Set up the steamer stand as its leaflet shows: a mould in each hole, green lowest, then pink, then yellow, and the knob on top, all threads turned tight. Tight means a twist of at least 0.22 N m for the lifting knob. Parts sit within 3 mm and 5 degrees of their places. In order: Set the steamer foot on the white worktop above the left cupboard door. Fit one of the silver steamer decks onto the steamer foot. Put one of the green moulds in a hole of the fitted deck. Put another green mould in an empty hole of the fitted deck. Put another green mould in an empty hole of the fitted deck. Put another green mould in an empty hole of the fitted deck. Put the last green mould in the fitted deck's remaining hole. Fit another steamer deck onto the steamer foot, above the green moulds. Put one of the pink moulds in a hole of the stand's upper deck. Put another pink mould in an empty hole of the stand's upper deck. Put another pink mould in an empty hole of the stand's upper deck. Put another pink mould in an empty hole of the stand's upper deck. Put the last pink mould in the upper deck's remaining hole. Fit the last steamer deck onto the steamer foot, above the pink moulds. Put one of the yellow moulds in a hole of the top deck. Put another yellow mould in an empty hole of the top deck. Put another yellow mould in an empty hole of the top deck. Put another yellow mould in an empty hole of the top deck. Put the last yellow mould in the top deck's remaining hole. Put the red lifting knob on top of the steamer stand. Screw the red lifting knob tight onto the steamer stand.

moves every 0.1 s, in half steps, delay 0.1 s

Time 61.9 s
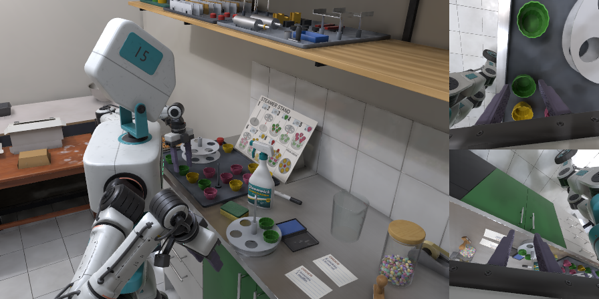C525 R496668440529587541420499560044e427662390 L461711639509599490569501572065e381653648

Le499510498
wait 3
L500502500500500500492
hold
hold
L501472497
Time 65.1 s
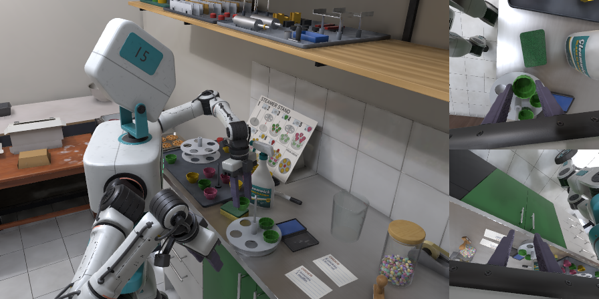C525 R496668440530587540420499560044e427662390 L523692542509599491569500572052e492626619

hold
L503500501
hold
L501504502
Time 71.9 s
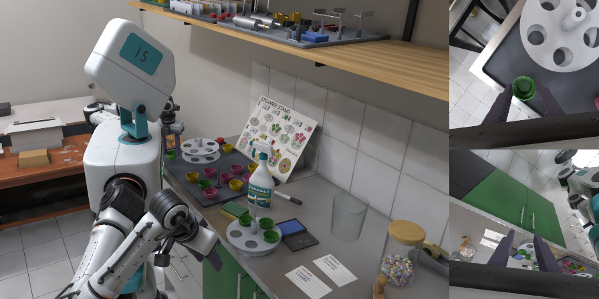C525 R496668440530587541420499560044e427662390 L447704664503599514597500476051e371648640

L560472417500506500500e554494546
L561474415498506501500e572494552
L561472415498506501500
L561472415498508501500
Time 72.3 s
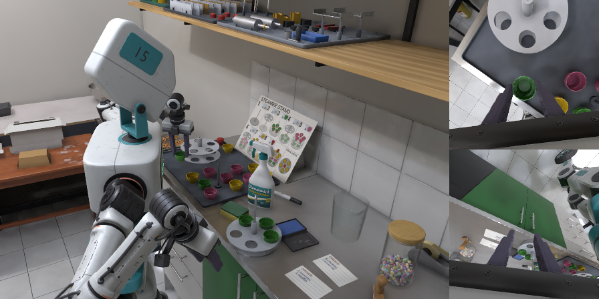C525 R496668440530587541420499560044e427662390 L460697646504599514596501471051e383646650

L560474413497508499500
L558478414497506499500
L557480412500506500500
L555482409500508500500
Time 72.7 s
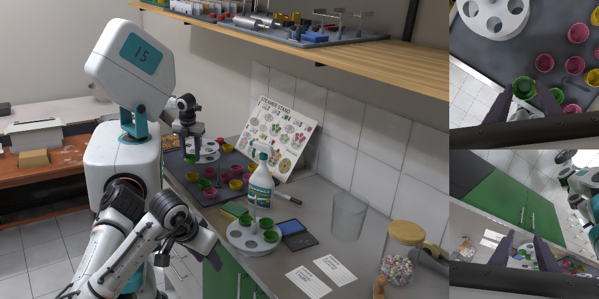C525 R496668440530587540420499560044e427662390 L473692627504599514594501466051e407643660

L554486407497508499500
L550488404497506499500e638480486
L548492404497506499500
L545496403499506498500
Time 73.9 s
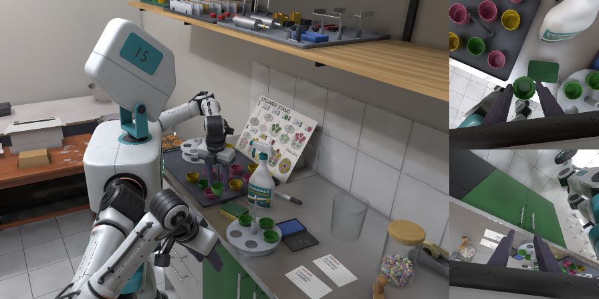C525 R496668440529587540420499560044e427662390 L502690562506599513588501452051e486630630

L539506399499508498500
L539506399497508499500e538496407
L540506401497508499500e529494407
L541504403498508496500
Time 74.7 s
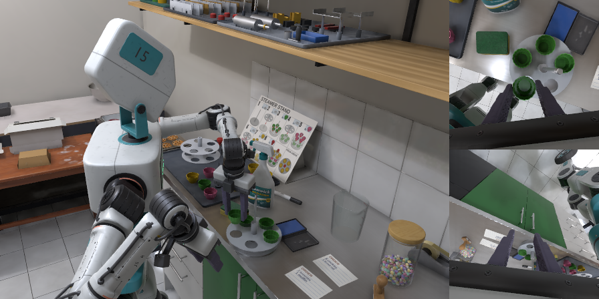C525 R496668440529587540420499560044e427662390 L516692524507599512584501445051e501630591

hold
hold
L502524499
L501548497
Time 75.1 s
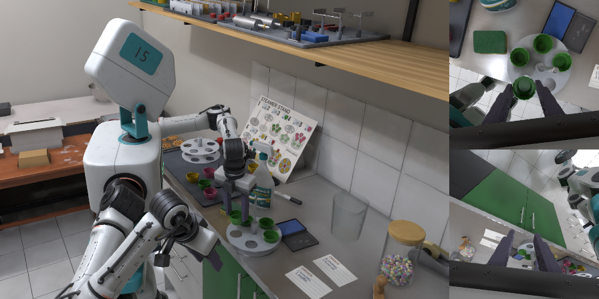C525 R496668440530587541420499560044e427662390 L516693523507599511583500445051e501630590

L499556498
L499554498
L500546500
L500534500500500500514
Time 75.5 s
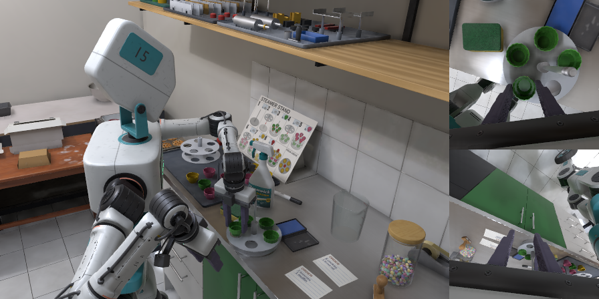C525 R496668440530587541420499560044e427662390 L516705523507599512583501445051e502636589

L500518500
hold
hold
hold
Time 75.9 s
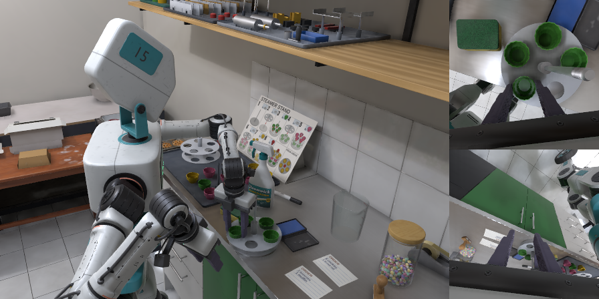C525 R496668440530587541420499560044e427662390 L516708523507599512584500445057e502639589

hold
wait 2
L492472507e498478508
L480448518500498500500
L456460544498494501500
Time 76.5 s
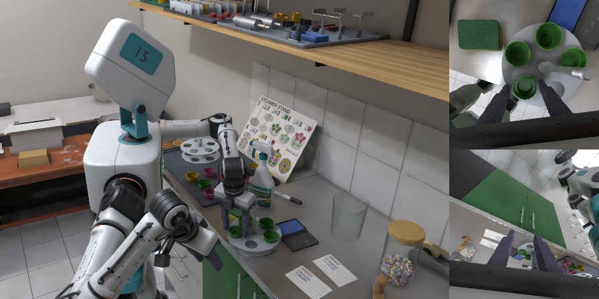C525 R496668440529587541420499560044e427662390 L516706523507599512583500445065e502637590

L437486568496490502500
L437498584495488503500
L443500592496488505500
L455500597497486504500e461502601
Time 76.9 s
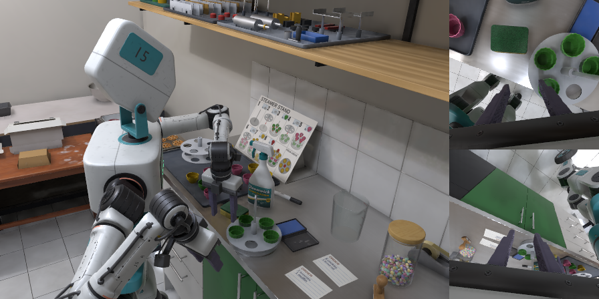C525 R496668441529586541420499560044e427662390 L504701537506599509587499450065e499635606

L467500602497488504500e448498606
L473500606497488504500
L476502606497488504500
L478502605497488504500
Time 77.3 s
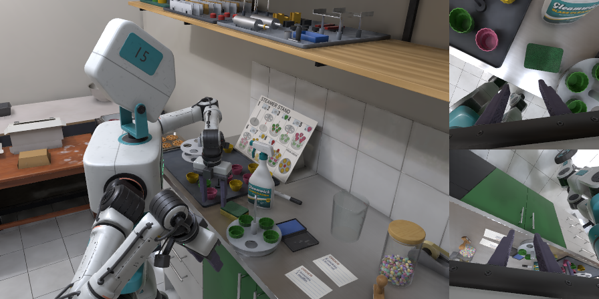C525 R496668440529586541420499560044e427662390 L496701559504600506591499459065e488635630

L478500605497488504500
L478500605497490504500
L479500607497490504500
L478500605497488504500
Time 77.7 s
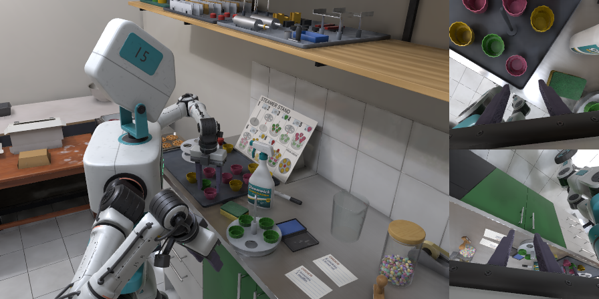C525 R496668440530586541420499560044e427662390 L491701582502600503594499467065e465639651

L480500602496488502500
L483500586498490501500
L486500567500492500500
L492500536
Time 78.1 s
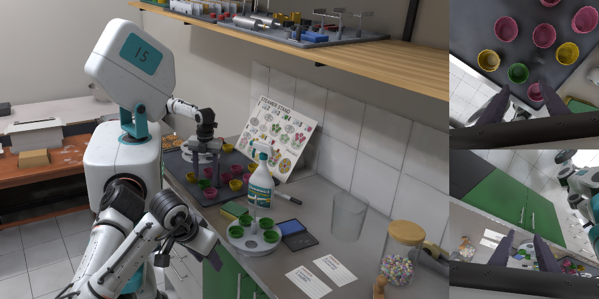C525 R496668441530586541420499560044e427662390 L487701604500600500597500475065e439642661

L498500513
L501500502501500502500
hold
hold
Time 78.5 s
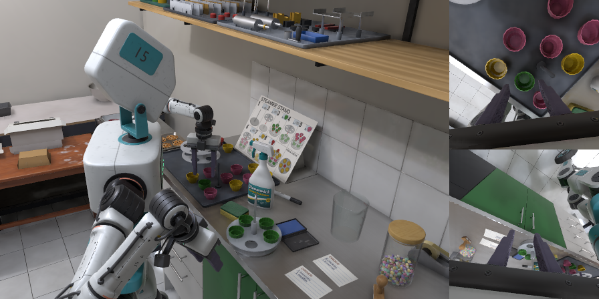C525 R496668440529586541420499560044e427662390 L486701608500600500597500476065e433642662

L499524498
L502548499
L502552499
L502542499500500500481
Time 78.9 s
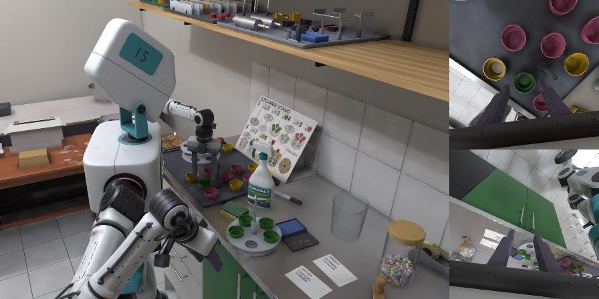C525 R496668440529587541420499560044e427662390 L486706608499600500597501476065e434643662

L500526500
L500510500
L500502500
hold
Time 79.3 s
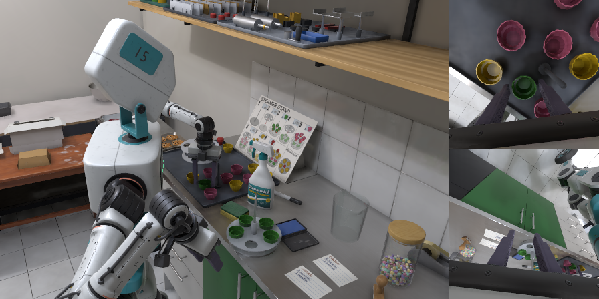C525 R496668440529587541420499560044e427662390 L486712608499600500597501476065e434644662

hold
hold
L500500500500500500492
hold
L500500500500500500504
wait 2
L501466497
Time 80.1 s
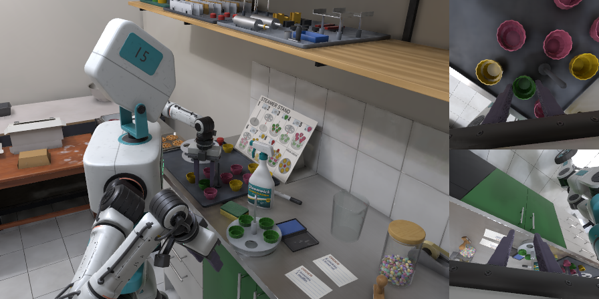C525 R496668440529587541420499560044e427662390 L486712608499600500597501476051e434644662

Re500502500 L502430492e511480499
L503416471
L504418445500500500500
L508438418
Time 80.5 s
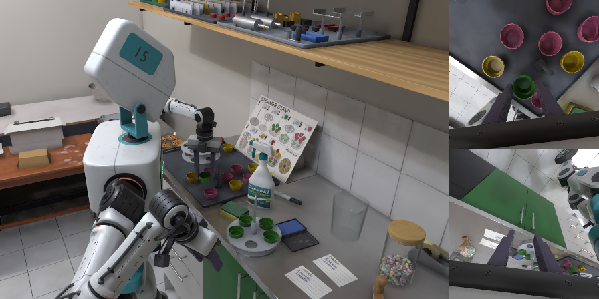C525 R496668441530586541420499560044e427662390 L487700605500600500597500477051e437641661

L510462401
L512480391e617468448
L512488389e614468434
L512490389e606474427
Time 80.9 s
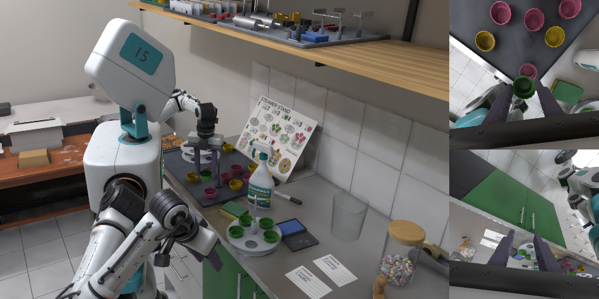C525 R496668440530587540420499560044e427662390 L489690585500600501597500477051e460634653

L512492389e596472416
L520494389
L528496392
L536498394
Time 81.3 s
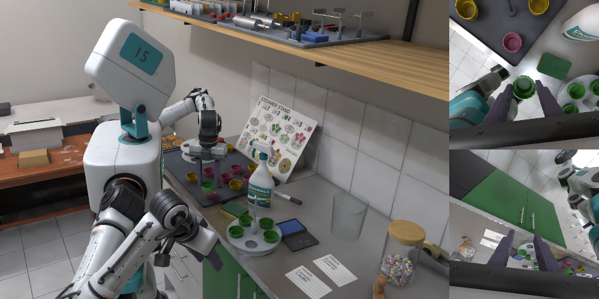C525 R496668440529587540420499560044e427662390 L492688561500600501597501477051e483628634

L542500397
L551504402
L560506406e535496408
L570510412
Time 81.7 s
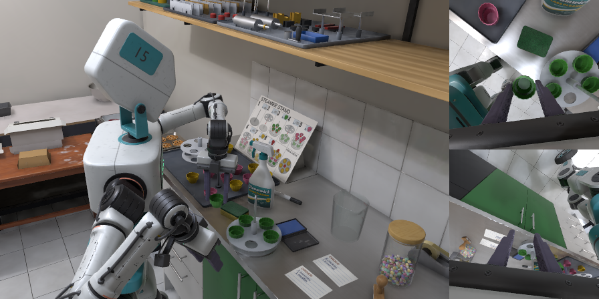C525 R496668440530587540420499560044e427662390 L501688538499600501597501477051e495627612

L576512418
L582514424
L582514428
L571514439
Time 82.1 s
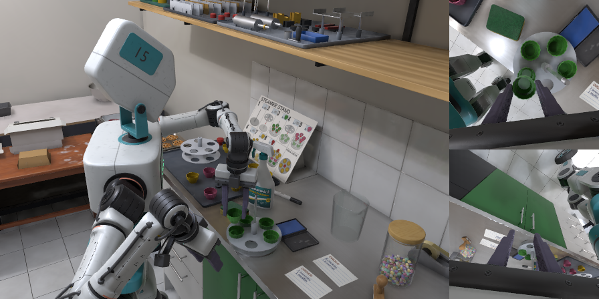C525 R496668440530587540420499560044e427662390 L516690519499600501597501477051e501628592

L557512453
L535506476
hold
hold
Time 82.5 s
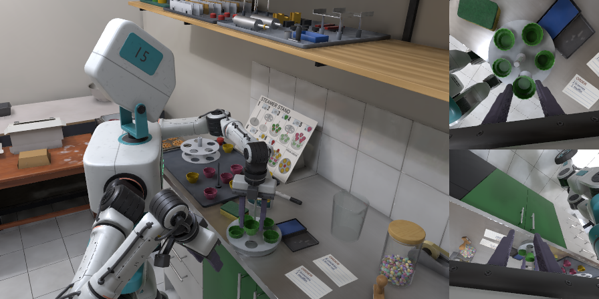C525 R496668440529587540420499560044e427662390 L528692509499600500597501477051e501630579

hold
hold
hold
L502524499e502508499
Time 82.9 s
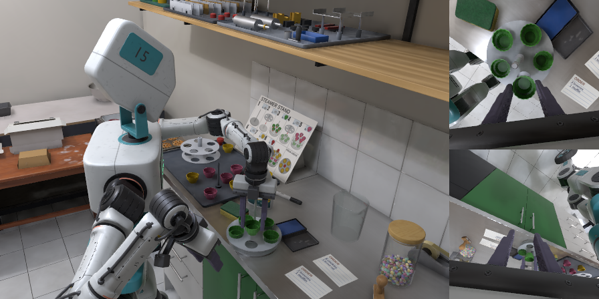C525 R496668440529587541420499560044e427662390 L528693509500600500597500477051e501630579

L502548499e504518498
L499558498e504528503
L500554500e504528503
L500544500e503520501
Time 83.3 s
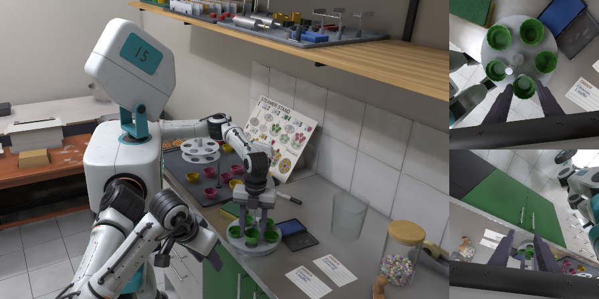C525 R496668440529587541420499560044e427662390 L528703509500600500597500477051e502634579

L500534500500500500514
L500518500
L500506500
hold
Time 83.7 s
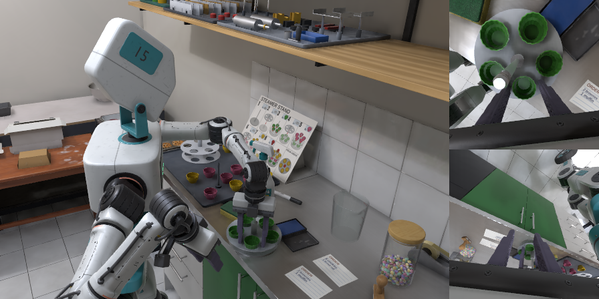C525 R496668440529587541420499560044e427662390 L528708509500600500597500477065e502638579

hold
hold
L495468507500502500479
L484438518502508499500
L463436541504518498500
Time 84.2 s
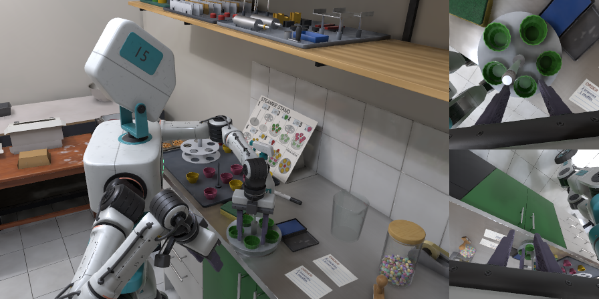C525 R496668440529587541420499560044e427662390 L527704510500600500597500475065e502637580

L443450563506526499500
L435456576509528500500e489464572
L435460581509528500500
L440464587506526499500
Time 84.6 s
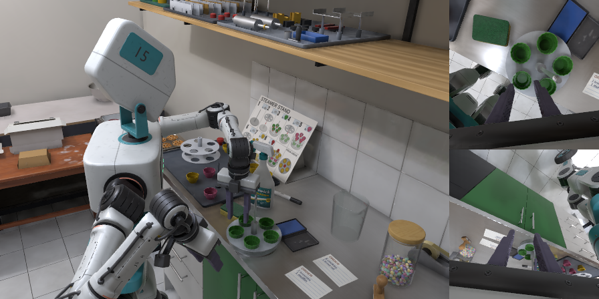C525 R496668441529586541420499560044e427662390 L515693524503600504590499457044e501629593

L449468594504524500500
L459476600504520500500
L468482604505514502500e461492592
L474486607504510503500e451496595
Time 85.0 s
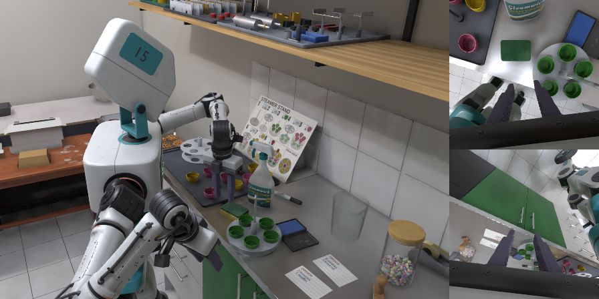C525 R496668441529586541420499560044e427662390 L505686544506600506582499443044e495625612

L479490609503510501500
L483492612503508501500
L483492612503508501500
L482490610503508501500
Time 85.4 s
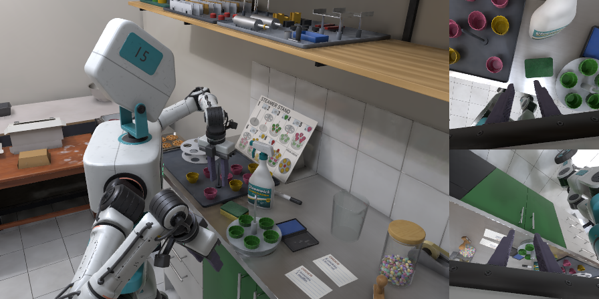C525 R496668441529586541420499560044e427662390 L501684568507600507578499437044e483627634

L484490609503508501500
L484492609503508501500e403516569
L482492610503508501500
L482490610503508501500
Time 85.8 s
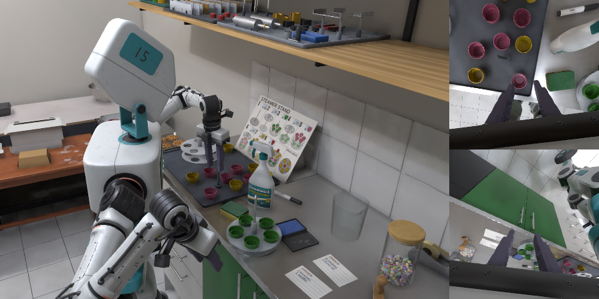C525 R496668440529586541420499560044e427662390 L497682592508599507574499432044e463631651

L484490609502506499500
L484492609504506498500
L481494608504508498500
L479498609504508500500
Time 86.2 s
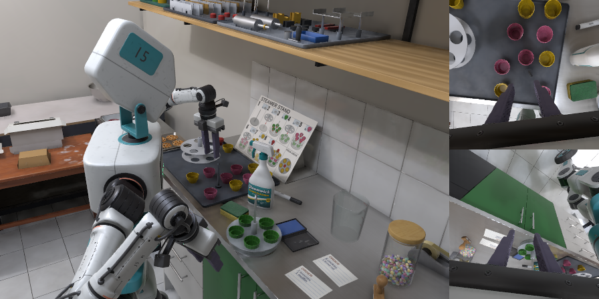C525 R496668440529586541420499560044e427662390 L493680616509599508569499428044e440637661

L479502609505506497500
L481506608506506494500
L479508607506506494500
L477512608507506496500
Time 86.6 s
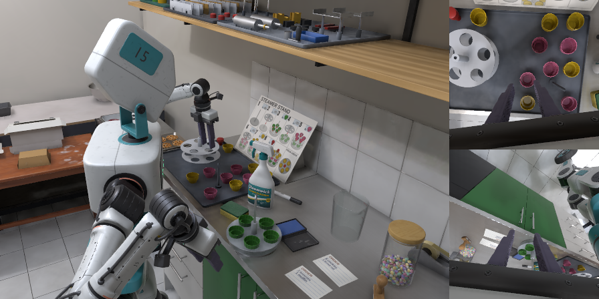C525 R496668440530586541420499560044e427662390 L489681640512599510566499425044e419642662

Re500502500 L477514608506504494500e434518488
L479514607506504494500e440518487
L478514605508506493500e451516486
L478516605508506493500
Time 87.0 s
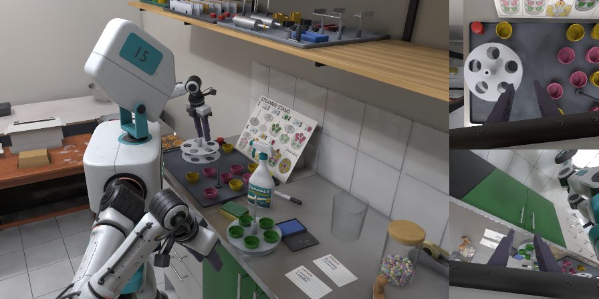C525 R496668440530586541420499560044e427662390 L484684664516598513563500422044e404645660

L479514605505504493500
L481512590506504494500
L485508569
L495504537504502498500
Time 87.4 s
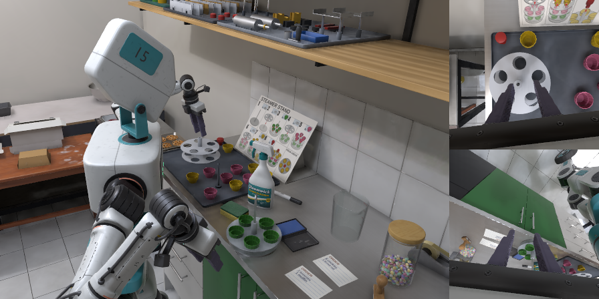C525 R496668441530586541420499560044e427662390 L479686685521597515560500420044e397647657

hold
L500500500502500499500
L500500500
L502504499
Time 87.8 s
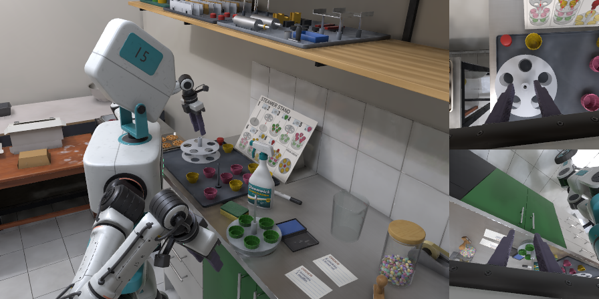C525 R496668440530586541420499560044e427662390 L478687688522596516559500419044e396647657

L504524498
L502544499e491506496
L500548500e490512494
L502540499500500500468e491506496
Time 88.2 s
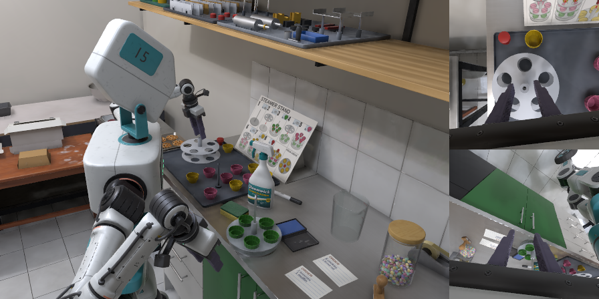C525 R496668440529587541420499560044e428663390 L479693688521596516559500419044e395647656

L502526499
L500512500500500500500
hold
hold
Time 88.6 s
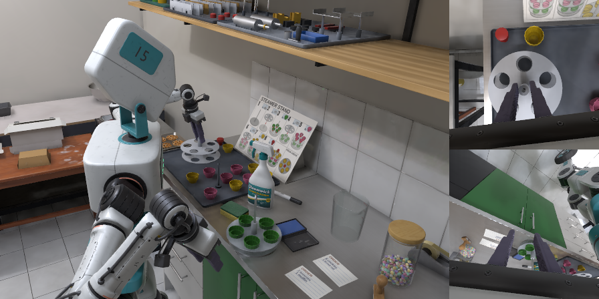C525 R496668440529587541420499560044e427662390 L479698688522596516559500419021e394648656

hold
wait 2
L501476486
L506452465500498500500
L512446434
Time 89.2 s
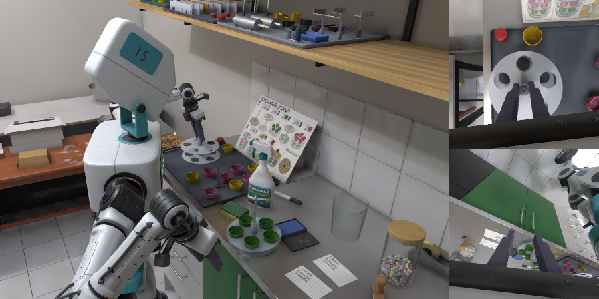C525 R496668441529587541420499560044e427662390 L479695686522596516559500420022e394648656

L517454409500496500500
L517460402500496500500e521500509
L518462399498496501500e537498514
L520462398497496499500
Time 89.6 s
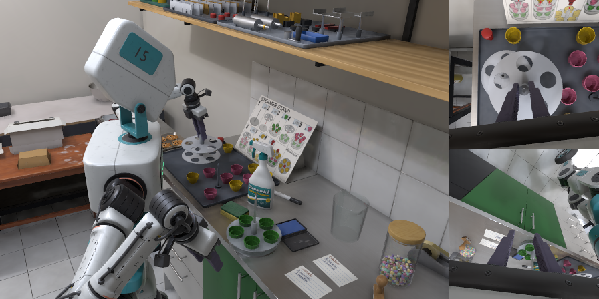C525 R496668440529587540420499560044e427662390 L482685666521596518562501421022e397647657

L518462399500496500500
L517462397500496500500
L519462396
L520462398498496501500
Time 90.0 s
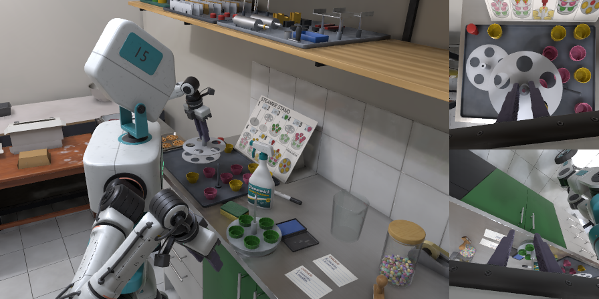C525 R496668440530587540420499560044e427662390 L486677644521596519564501423022e408644661

L518462399
L520462398497496499500
L519462396497496499500e610456488
L519462396498496501500e611440474
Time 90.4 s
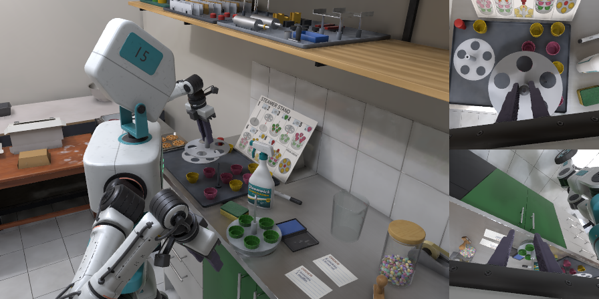C525 R496668441530587540420499560044e427662390 L490669622521596519567500426022e430638662

L519462396e601428464
L519462396498496501500e584416454
L517462397e567404443
L519462396499496498500e552398433
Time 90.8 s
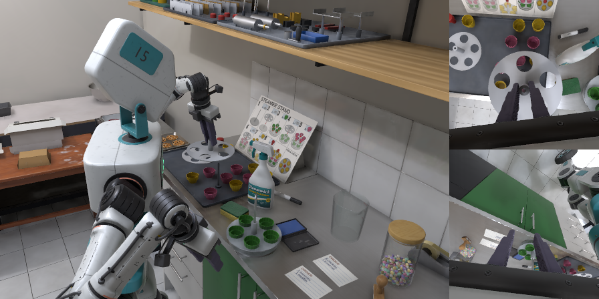C525 R496668441530587540420499560044e427662390 L494661600519596520569501428022e452622654

L521464395499496498500e538396423
L523468396497496499500e536408415
L528474396497496499500e545432412
L532486396497496499500e554452407
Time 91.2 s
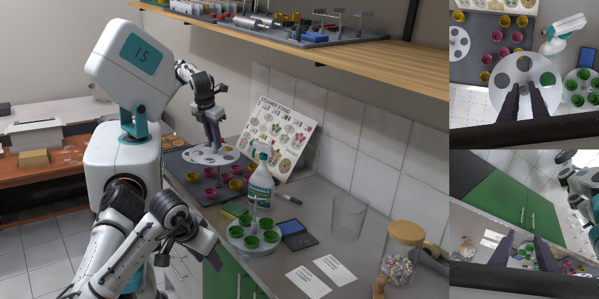C525 R496668440530587540420499560044e427662390 L498653577519596520571501430022e462600637

L537496396499496498500e553466405
L542506397499496498500e552478403
L545514398497496499500e550490403
L550522403497496499500e546500404
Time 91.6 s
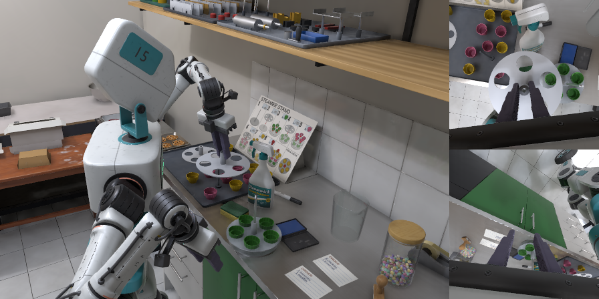C525 R496668440530587540420499560044e427662390 L506653555518596521574501432022e474592616

L552528411499496498500e542508409
L546528425499496498500e533512423
L535524442e524512444
L520514469e512508471
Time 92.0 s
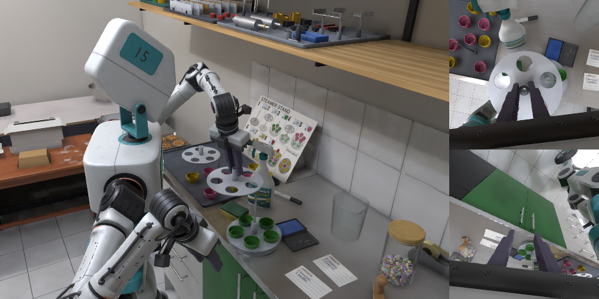C525 R496668440529587540420499560044e427662390 L516659537517596522576501435022e483593596

L509504491
hold
hold
hold
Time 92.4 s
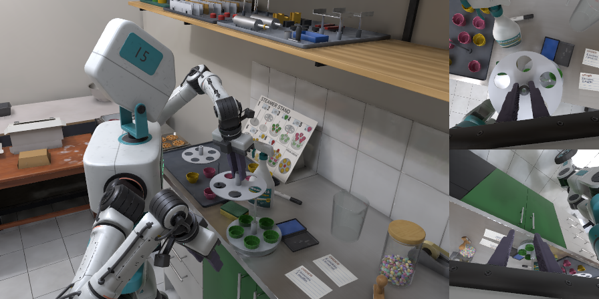C525 R496668440529587541420499560044e427662390 L518660535518596521576500435022e485595593

hold
L522500486
L543502470
L556504461
L558504460
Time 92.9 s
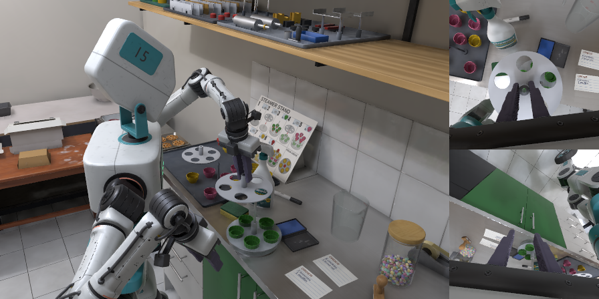C525 R496668440530587540420499560044e427662390 L524661531517596521576501435022e486596588

L542504473
L524506485
L511508494e501500493
L504512498e499500498
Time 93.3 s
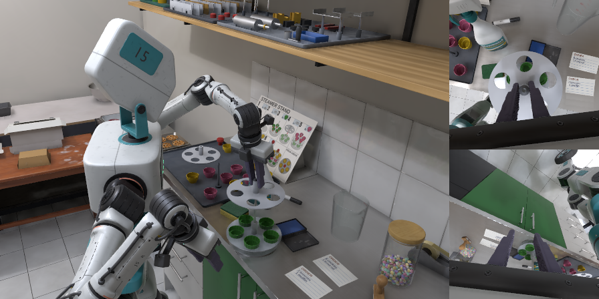C525 R496668440530587540420499560044e427662390 L532662525518596521576500435022e489600580

L499512498e501502502
L499510498e503504501
L500504500e503502501
L500502500
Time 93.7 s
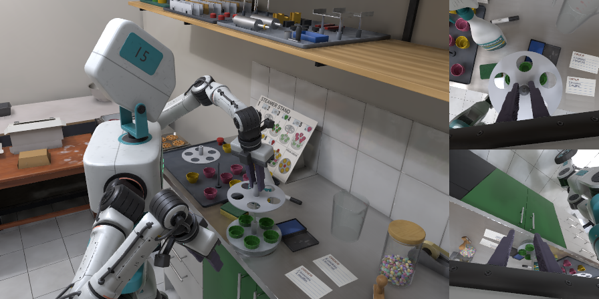C525 R496668440529587541420499560044e427662390 L532665525518596521576500435022e489601579

hold
hold
L498526501
L498554501
L500570500e514524504
